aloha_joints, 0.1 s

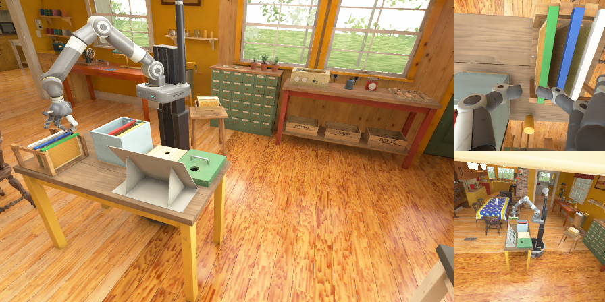R joints 13 43 0 95 -13 50 51, 630 -133 219, -1 0 -100, 23 -97 0, 25, tips 0 -25 158, 30 125 157, 0 23 160, -30 119 162. Torso joints 863. Base. Camera 1236 1311 844, -75 -44 -49, -53 85 4
[0.230, 0.745, 0.000, 1.652, -0.228, 0.874, 0.884, 0.16, 0.000, -0.025, 0.158, 0.030, 0.125, 0.157, 0.000, 0.023, 0.160, -0.030, 0.119, 0.162, 0.863, 0.000, 0.000, 0.000]

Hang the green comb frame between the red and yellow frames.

[0.252, 0.811, -0.004, 1.542, -0.237, 0.914, 0.844, 0.16, 0.000, -0.025, 0.158, 0.030, 0.125, 0.157, 0.000, 0.023, 0.160, -0.030, 0.124, 0.157, 0.863, 0.000, 0.000, 0.000]
